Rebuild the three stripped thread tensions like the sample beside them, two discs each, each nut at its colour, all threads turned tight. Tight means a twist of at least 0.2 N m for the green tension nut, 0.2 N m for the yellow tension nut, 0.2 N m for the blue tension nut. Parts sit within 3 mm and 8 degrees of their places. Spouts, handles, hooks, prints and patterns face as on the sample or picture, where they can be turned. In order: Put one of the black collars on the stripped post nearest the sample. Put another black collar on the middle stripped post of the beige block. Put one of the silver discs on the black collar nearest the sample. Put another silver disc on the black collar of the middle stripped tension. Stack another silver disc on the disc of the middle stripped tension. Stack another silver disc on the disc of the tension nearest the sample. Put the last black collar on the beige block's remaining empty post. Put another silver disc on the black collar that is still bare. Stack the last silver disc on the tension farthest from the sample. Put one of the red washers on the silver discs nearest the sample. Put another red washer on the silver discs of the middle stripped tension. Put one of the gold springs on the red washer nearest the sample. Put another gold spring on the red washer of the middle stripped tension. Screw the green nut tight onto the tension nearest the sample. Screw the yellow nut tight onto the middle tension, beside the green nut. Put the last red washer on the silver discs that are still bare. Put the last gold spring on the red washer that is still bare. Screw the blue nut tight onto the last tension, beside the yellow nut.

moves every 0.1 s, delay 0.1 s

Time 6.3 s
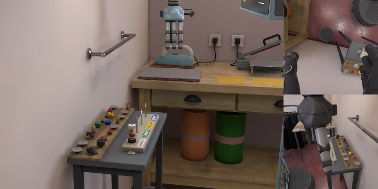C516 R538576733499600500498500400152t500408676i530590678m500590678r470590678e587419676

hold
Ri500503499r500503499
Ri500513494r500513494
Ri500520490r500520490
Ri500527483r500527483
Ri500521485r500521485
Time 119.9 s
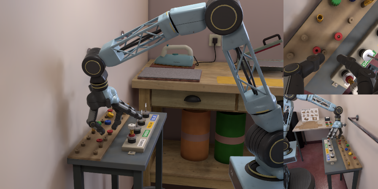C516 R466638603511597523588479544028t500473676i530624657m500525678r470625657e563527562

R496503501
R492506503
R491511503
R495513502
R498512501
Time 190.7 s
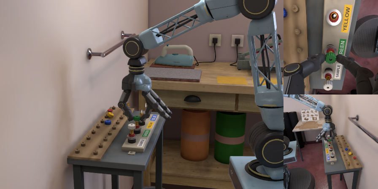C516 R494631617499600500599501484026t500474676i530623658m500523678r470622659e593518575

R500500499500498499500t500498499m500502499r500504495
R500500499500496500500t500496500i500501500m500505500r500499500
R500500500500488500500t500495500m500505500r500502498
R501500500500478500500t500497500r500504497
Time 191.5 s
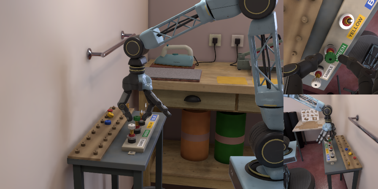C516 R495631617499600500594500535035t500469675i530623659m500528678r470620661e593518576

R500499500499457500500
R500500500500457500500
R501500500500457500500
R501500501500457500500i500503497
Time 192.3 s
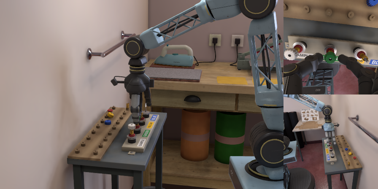C516 R495631617499600500499500600035t500469675i530622659m500528678r470625657e594518576

R500500501500457500500
R500499500500457500500
R500499500500457500500
R500500500500457500500
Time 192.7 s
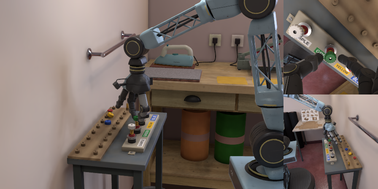C516 R495631617499600500442500581035t500469675i530622659m500528678r470625657e594518576

R500500501500457500500
R500500500500457500500
R499500500500457500500
R499500500500459500500
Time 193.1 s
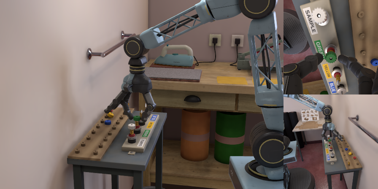C516 R495631617499600500406499533035t500469675i530622659m500528678r470625657e594518577

R500500501500467500500
R500500501500476500500
R500500500500488500500
R500500500500496500500
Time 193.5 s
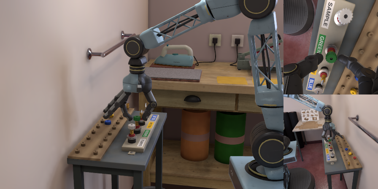C516 R494631617499600500400499491035t500469675i530622659m500528678r470625657e593518577

hold
R500500500
hold
hold
hold
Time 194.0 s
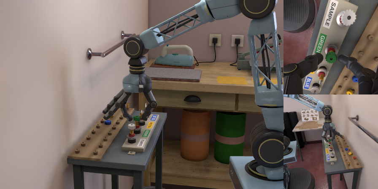C516 R494631617499600500401499490035t500469675i530622659m500528678r470625657e593518577

hold
R500501500
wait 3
R500499499t500501500i500502498m500498500
R499499498t500504500m500496500
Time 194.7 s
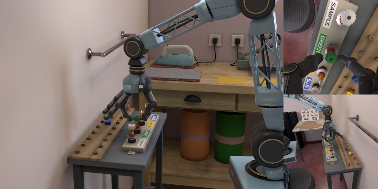C516 R494631617499600500401499490035t500469675i530622659m500528678r470625657e593518577

Rm500496500
R500500500500501500500t500504500i500503497m500496500
R500500500500508500500t500504500m500496500
R500500500500516500500m500496500
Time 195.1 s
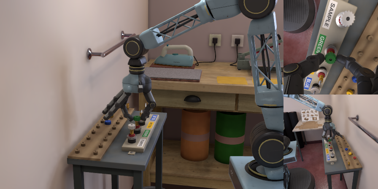C516 R494631617499600500400499494026t500474675i530621660m500523678r470625657e593518577

R500500500500527500500t500500501m500501500
R501500500500535500500t500509497i500502498m500485494r500497502
R501500500500539500500t500520492i500499501m500469486r500494505
R501500500500537500500t500527488i500495504m500458478r500493506
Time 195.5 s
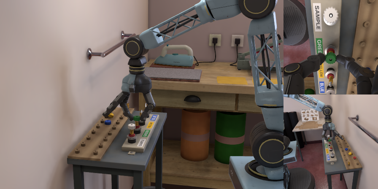C516 R494631617499600500407499537022t500476675i530620662m500521677r470622659e593518577

R501499500500529500500i500493505r500492506
R501499500500520500500t500526488i500492506r500492506
R501499500500510500500i500492505r500492506
Ri500492505r500492505
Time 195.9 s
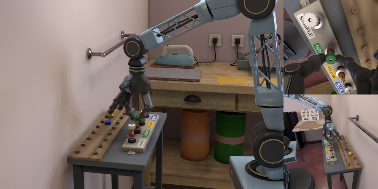C516 R494632617499600500423499564020t500477675i530611668m500521677r470612667e593518576

Ri500493504r500492505
Ri500493504r500492505
Ri500493504r500492505
Ri500515490r500515489
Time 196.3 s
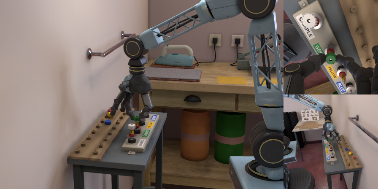C516 R494632617499600500423499564020t500477675i530602673m500521677r470602673e593518576

Ri500516489r500516489
Ri500516489r500516489
Ri500513490r500512490
Ri500509492r500508493
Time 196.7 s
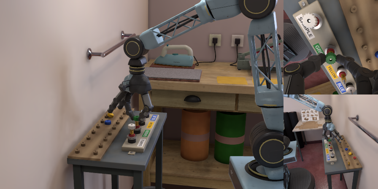C516 R494632617499600500423499564020t500477675i530621660m500521677r470622659e594518576

hold
Rr500506495
hold
hold
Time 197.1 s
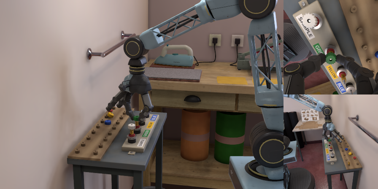C516 R494632617499600500423499564020t500477675i530626655m500521677r470626656e594518576

hold
R501499500500509499500
R501499500500519499500
R501499500500531500500
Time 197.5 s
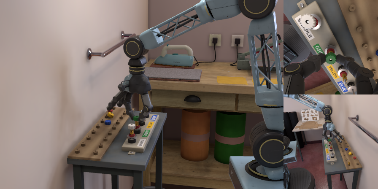C516 R494632617500600500432500573020t500477675i530626655m500521677r470628654e593518576

R501499500500539500500
R501499500499544500500
R501499499499543500500
R501499499500534500500
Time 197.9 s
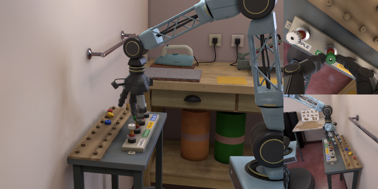C516 R494632617499600500482500598021t500477675i530626655m500521677r470628654e593518576

R501499499500523500500
R500499499500512500500
hold
hold
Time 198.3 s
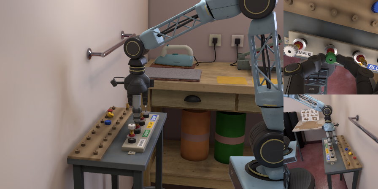C516 R494632617499600500503500600021t500477675i530626655m500521677r470628654e593518576

R500499500500506500500
R500499500500513500500
R500499499499522500500
R500499499499526500500
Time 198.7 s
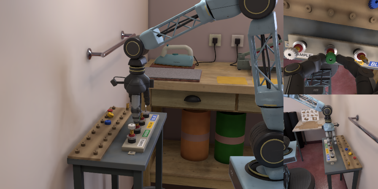C516 R494632617499600500518500598021t500477675i530626655m500521677r470628654e593518576

R501499499500523500500
R501499499500516500500
R500499499500509500500
R499499500
